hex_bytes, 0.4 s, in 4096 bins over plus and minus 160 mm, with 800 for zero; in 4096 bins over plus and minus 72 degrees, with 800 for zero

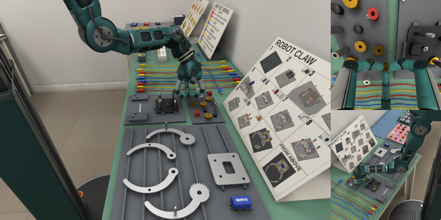R 85 424 684, 0 100 0, -89 0 46, 14, tips 0 -15 136, 14 8 136, -13 7 136. Base. Camera 446, -1 58 81, 100 2 0

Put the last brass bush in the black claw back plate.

AAA98D6117FE80A915FFE800800800800800800800800800800800800
